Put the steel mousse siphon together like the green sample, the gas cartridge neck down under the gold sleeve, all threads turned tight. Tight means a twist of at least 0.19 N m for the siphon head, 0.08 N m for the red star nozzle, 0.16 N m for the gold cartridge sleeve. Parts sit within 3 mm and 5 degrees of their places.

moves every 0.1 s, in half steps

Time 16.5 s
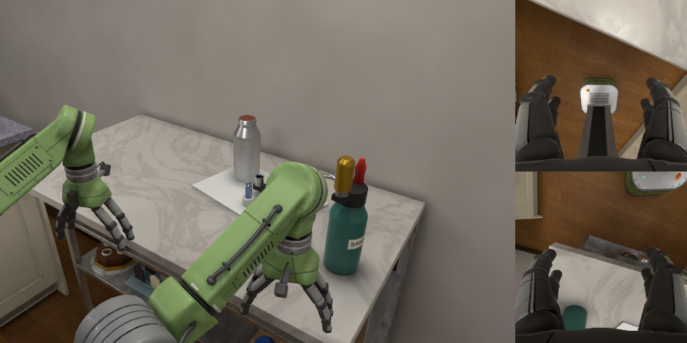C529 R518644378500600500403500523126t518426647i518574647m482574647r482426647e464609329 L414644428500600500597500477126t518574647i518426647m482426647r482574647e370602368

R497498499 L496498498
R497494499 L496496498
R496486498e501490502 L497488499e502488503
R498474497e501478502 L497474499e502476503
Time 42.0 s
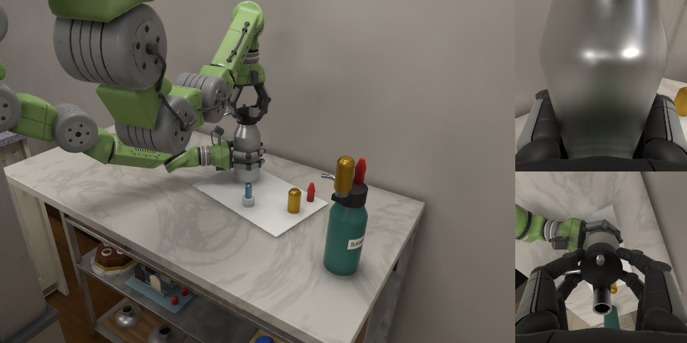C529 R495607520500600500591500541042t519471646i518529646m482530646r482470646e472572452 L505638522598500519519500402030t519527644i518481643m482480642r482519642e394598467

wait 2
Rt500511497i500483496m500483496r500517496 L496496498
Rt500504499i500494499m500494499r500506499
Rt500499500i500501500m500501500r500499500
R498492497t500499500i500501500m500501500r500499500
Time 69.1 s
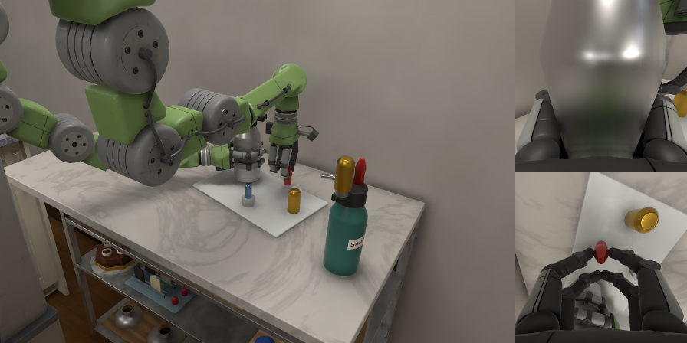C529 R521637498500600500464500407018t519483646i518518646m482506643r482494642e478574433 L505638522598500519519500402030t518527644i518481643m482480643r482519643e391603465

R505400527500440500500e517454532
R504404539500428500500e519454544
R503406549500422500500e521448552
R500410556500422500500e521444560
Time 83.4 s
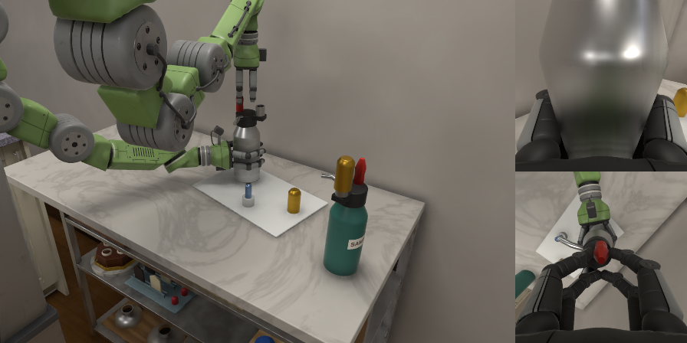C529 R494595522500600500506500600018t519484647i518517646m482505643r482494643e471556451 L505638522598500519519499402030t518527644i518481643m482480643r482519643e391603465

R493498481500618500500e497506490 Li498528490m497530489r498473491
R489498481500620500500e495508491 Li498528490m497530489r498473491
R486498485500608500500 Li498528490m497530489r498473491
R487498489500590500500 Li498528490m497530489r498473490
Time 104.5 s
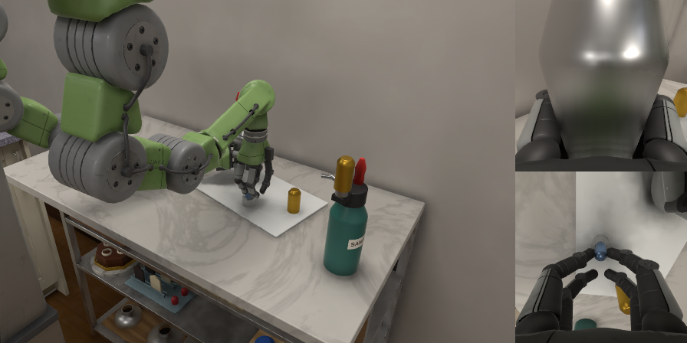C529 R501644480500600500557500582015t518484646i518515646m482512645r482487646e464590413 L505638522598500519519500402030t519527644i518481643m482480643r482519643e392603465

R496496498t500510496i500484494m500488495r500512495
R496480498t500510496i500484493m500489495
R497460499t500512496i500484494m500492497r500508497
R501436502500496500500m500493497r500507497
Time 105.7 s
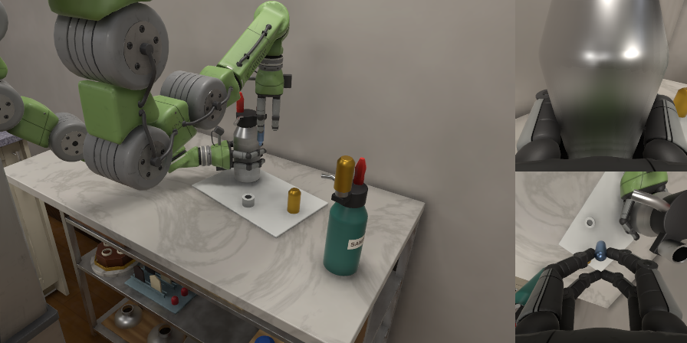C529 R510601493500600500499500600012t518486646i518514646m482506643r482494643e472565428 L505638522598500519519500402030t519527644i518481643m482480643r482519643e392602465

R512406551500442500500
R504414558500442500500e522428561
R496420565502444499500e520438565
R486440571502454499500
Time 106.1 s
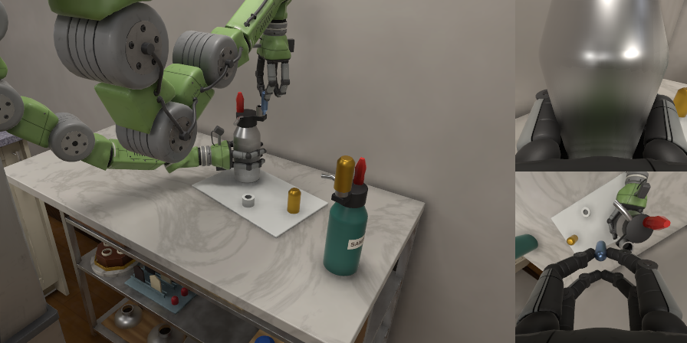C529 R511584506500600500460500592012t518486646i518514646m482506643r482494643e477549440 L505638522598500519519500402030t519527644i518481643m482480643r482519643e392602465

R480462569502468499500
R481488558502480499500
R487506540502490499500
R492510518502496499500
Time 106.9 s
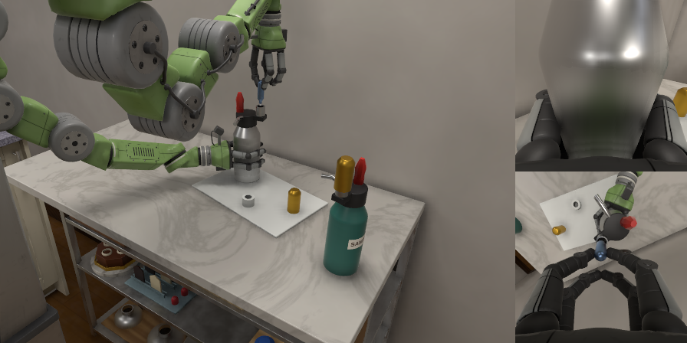C529 R508583517500600500448500586012t518486646i518514646m482506643r482494643e478545451 L505638522598500519519500402030t519527644i518481643m482480643r482519643e391602465

R496504500
R497508502501500497500
R497510502
R497514499
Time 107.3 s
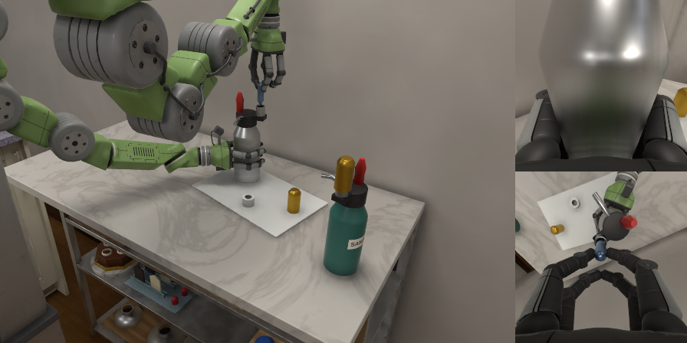C529 R508585518501600500448500586012t518486646i518514646m482506643r482494643e477547451 L505638522598500519519500402030t519527644i518481643m482480643r482519643e391602465

R498516497
R498518497
R498518497
R496518498
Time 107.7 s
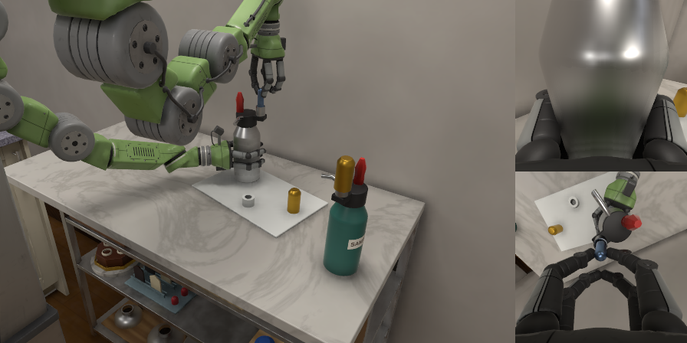C529 R508589518501600500448500586012t518486646i518514646m482506643r482494643e477550451 L505638522598500519519500402030t519527644i518481643m482480643r482519643e391602465

R496516498
R498512497
R498506497
hold
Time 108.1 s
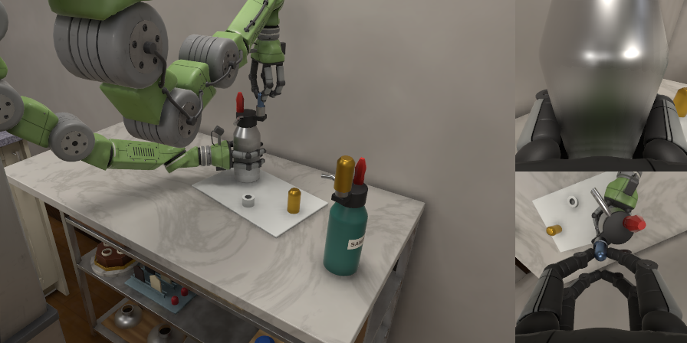C529 R508591518501600500448500586012t518486646i518514646m482506643r482494643e477553451 L505638522598500519519500402030t519527644i518481643m482480643r482519643e391602465

hold
Rt500506498i500491497m500497499r500503499
Rt500501500i500499500m500499500r500501500
Rt500499500i500501500m500501500r500499500
Rt500498500i500502500m500502500r500498500
Rt500498500i500502500m500502500r500498500
Rt500497500i500502500m500503500r500497500
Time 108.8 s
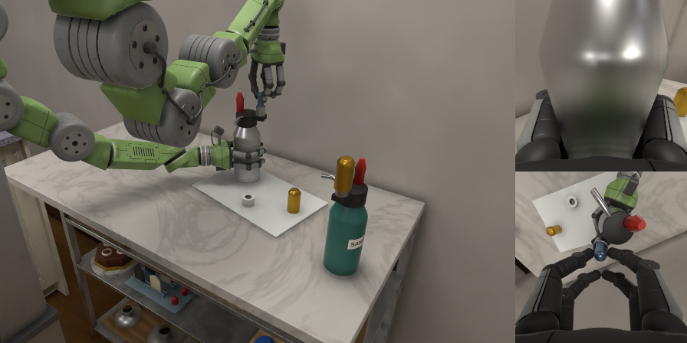C529 R508592518501600500448500586018t518483647i518517647m482508644r482491643e477553451 L505638522598500519519500402030t519527644i518481643m482480643r482519643e391602465

Rt500492500i500508500m500512502r500489502
Rt500487500i500513500m500519503r500482503
Ri500512500m500518503r500482503
Rm500513501r500487501
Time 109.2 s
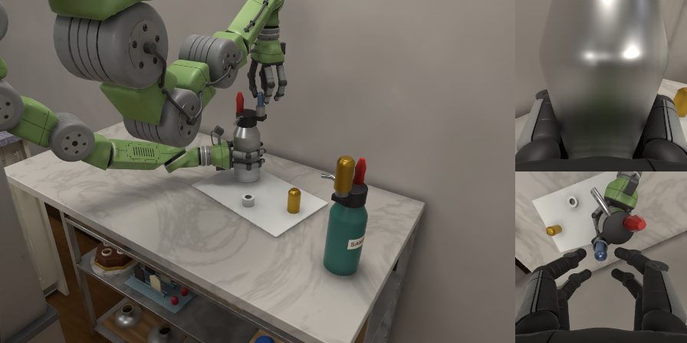C529 R508591518501600500448500586040t518471647i518527647m482524646r482476646e477553451 L505638522598500519519500402030t519527644i518481643m482480643r482519643e391602465

hold
Rr500497500
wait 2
Rr500499500
hold
R498488497500498500500
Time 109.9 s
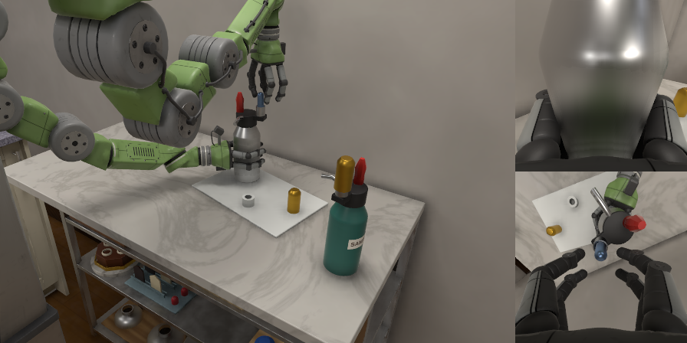C529 R508591518501600500448500586045t518469647i518531647m482530646r482469646e477553451 L505638522598500519519500402030t519527644i518481643m482480643r482519643e391602465

R498472497500496500500
R498452492500490500500
R499440482500478500500
R503446470500462500500
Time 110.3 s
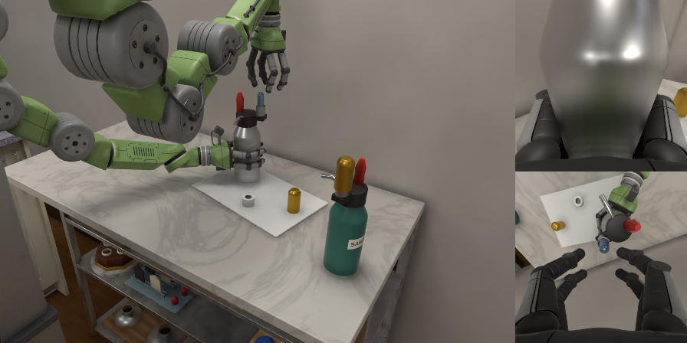C529 R508582516501600501439500579045t518469647i518531647m482530646r482469646e477546450 L505638522598500519519500402030t519527644i518481643m482480643r482519643e391602465

R510466454499446498500e503484473
R518494443500428500500e505508465
R522518438500412500500e506522459
R526536438498402501500e505532458
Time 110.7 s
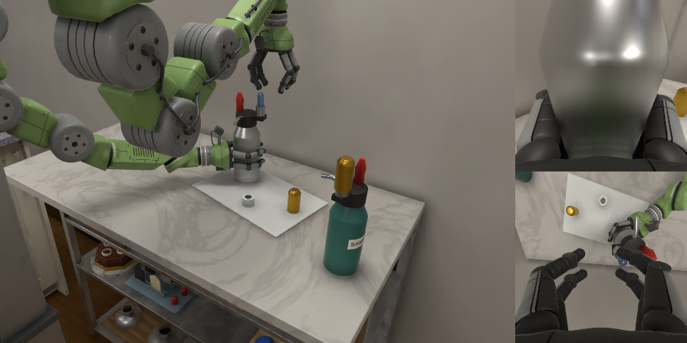C529 R512582506501600502407500536045t518469647i518531647m482530646r482469646e477546442 L505638522598500519519500402030t519527644i518481643m482480643r482519643e391603465

R525548444497396499500e505544465 Le501502502
R525552448497394499500
R524556454499392498500
R521558457499394498500
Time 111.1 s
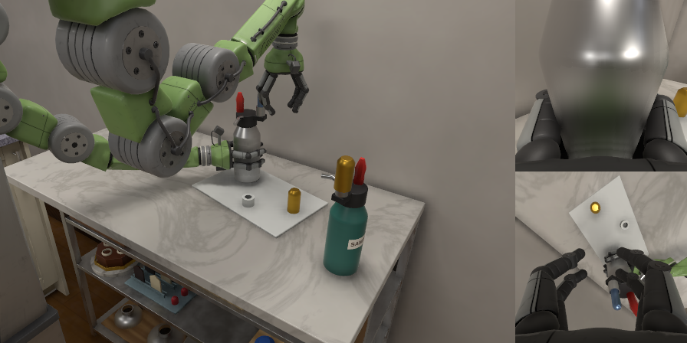C529 R518593495500600501408501462045t518469647i518531647m482530646r482469646e478553433 L505638522598500519519500402030t519527644i518481643m482480643r482519643e391603464

R521562460499394498500
R519562461497394499500
R517564462498394501500
R515566463500394500500
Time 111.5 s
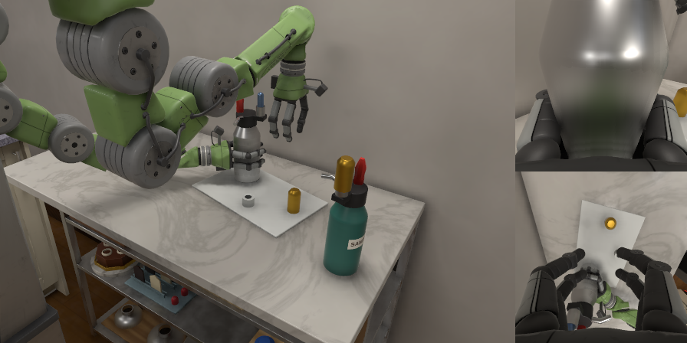C529 R522605489500600500451500413045t518469647i518531647m482530646r482469646e477558427 L505638522598500519519500402030t519527644i518481643m482480643r482519643e391603465

R511568463500394500500
R508568463501394497500
R505570465501394497500
R504572463499402498500
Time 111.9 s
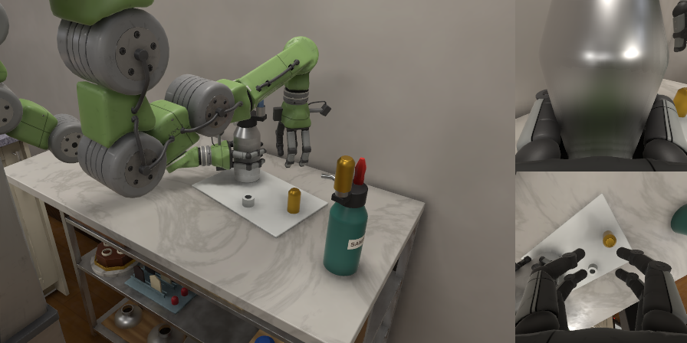C529 R525622481500600500533500406045t518469647i518531647m482530646r482469646e476565421 L505638522598500519519500402030t519527644i518481643m482480643r482519643e391603465

R500574461499414498500
R498566464500434500500
R494552471502458499500
R495532480502478499500
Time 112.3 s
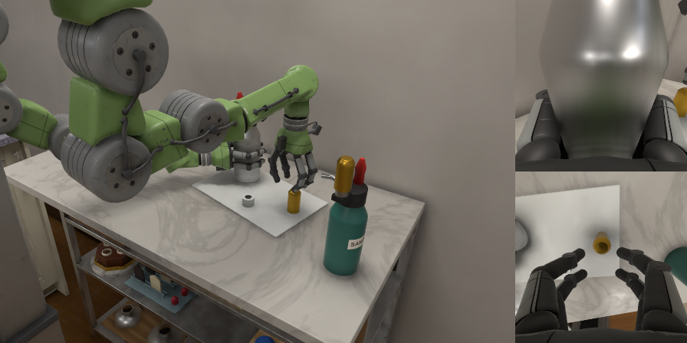C529 R525635474500600500569500427045t518469647i518531647m482530646r482469646e473571416 L505638522598500519519500402030t519527644i518481643m482480643r482519643e391603465

R496514489
R496502498
hold
hold
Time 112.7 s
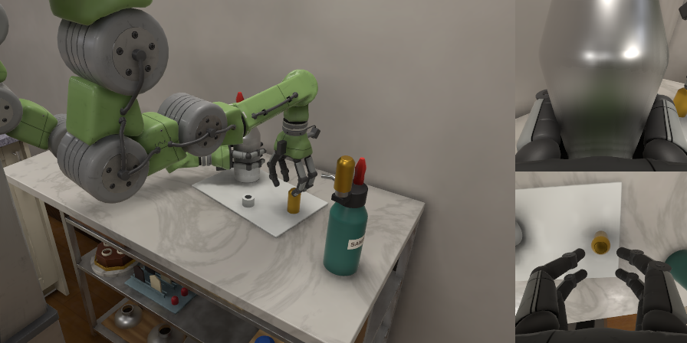C529 R525636474500600501570500428045t518469647i518531647m482530646r482469646e473572415 L505638522598500519519500402030t519527644i518481643m482480643r482519643e391603465

hold
R497512499e502520503 Le501496502
R497526499e503534505 Le502494503
R497538499 L497498499
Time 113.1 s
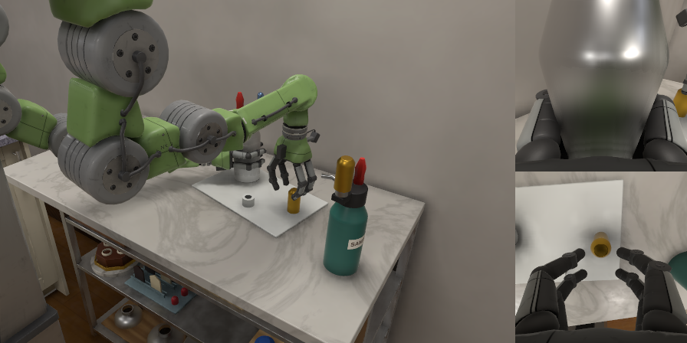C529 R525639474500600500570500428045t518469647i518531647m482530646r482469646e473575416 L505638522598500519519500402030t519527644i518481643m482480643r482519643e391603465

R497540499
R497540499
R497536499
R497522499
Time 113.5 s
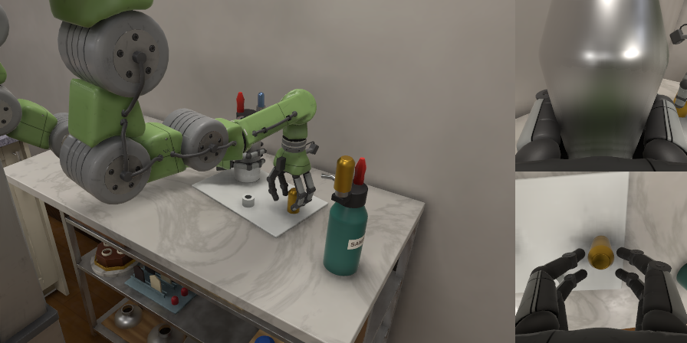C529 R525648474500600500570500428045t518469647i518531647m482530646r482469646e473579416 L506638522598500519519500402030t519527644i518481643m482480643r482519643e392603465

hold
hold
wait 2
Rt500503500i500497500m500498500r500502500
Rt500509500i500491500m500492500r500508500
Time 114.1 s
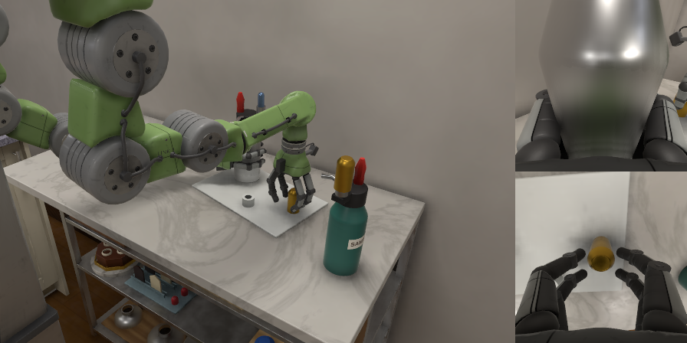C529 R525648474500600501570500428042t518471647i518529647m482530646r482470646e473580416 L505638522598500519519500402030t519527644i518481643m482480643r482519643e392603465

R498498497t500513500i500488500m500489500r500512500
Rt500513500i500488500m500489500r500512500
Rt500502499i500498499
Rt500506497i500490496m500495498r500505498
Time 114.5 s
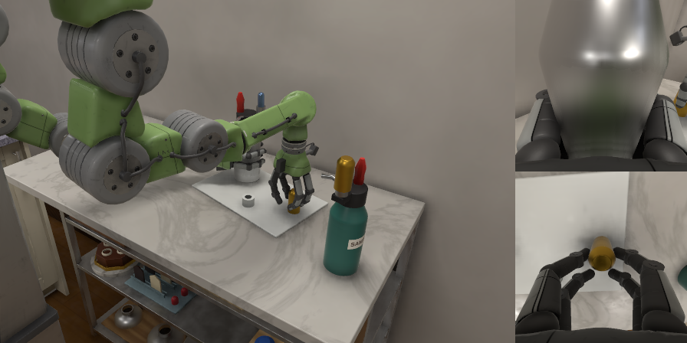C529 R525648474500600501570500428030t518478648i518524648m482518646r482482646e473580416 L505638522598500519519500402030t519527644i518481643m482480643r482519643e392603465

Rt500511495i500481493m500489495r500510495
Rt500516494i500476491m500485493r500515493
Rr500512495
Rt500518494i500475491m500492497r500508497
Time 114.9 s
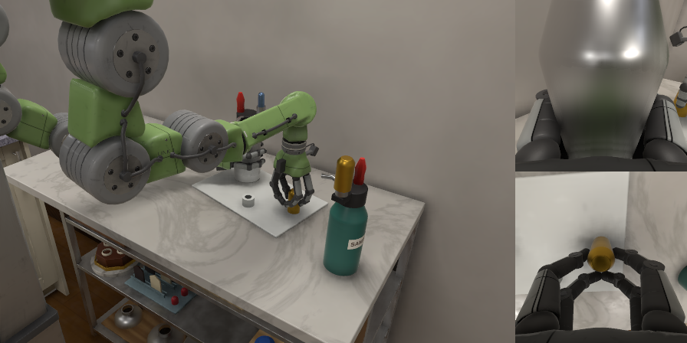C529 R525648474500600500570500428027t518479647i518523647m482506641r482494641e473580416 L506638522598500519519500402030t519527644i518481643m482480643r482519643e392603465

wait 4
R497494499
R497478499e502506503 Le501498502
R497458502500504500500e503498505
R496434514500512500500
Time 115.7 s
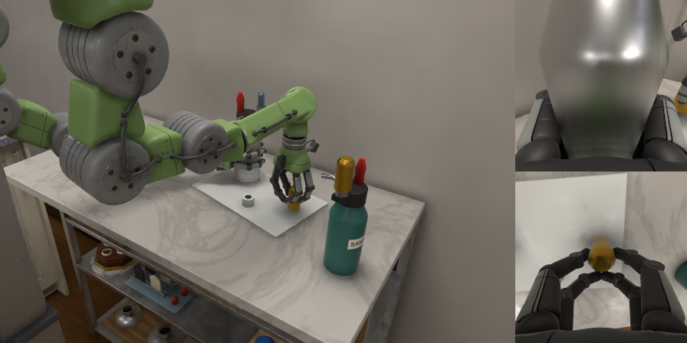C529 R525644474500600500569500428027t518479647i518523647m482506641r482494641e473580416 L506638522598500519519500402030t519527644i518481643m482480643r482519643e392602465

R496412528500522500500
R494402538500534500500
R493400543500546500500
R492400549500554500500
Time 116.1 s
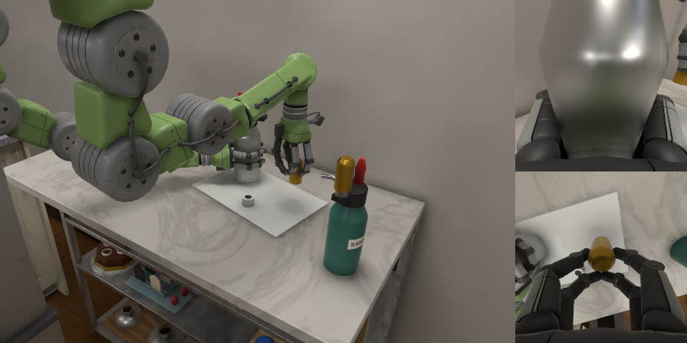C529 R525626481500600501551501414027t518479647i518523647m482506641r482494641e476572421 L506638522598500519519500402030t519527644i518481643m482480643r482519643e392602465

R488400551500556500500
R487402554500556500500
R483404554500556500500e518454554
R480404556500558500500
